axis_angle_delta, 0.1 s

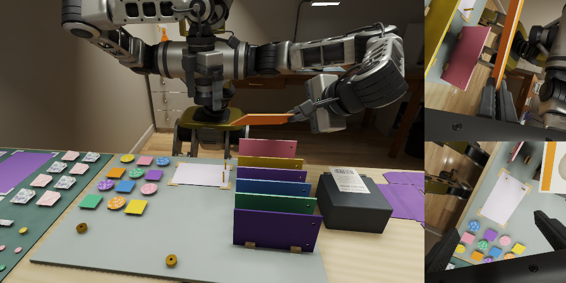R 306 52 231, 0 0 -100, 71 71 -1, 110. L 334 279 206, -66 -49 -58, -57 -18 80, 3. Base. Camera 896 184 445, -85 -16 -49, -17 98 -2

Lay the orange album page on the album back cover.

right position: -0.7 1.2 -1.0; rotation: 0.05 -0.05 1.00 2.2
left position: -0.3 -0.8 -0.2; rotation: -0.36 0.86 0.37 8.3; gripper: 0.0
base: 0.0 0.0 0.0
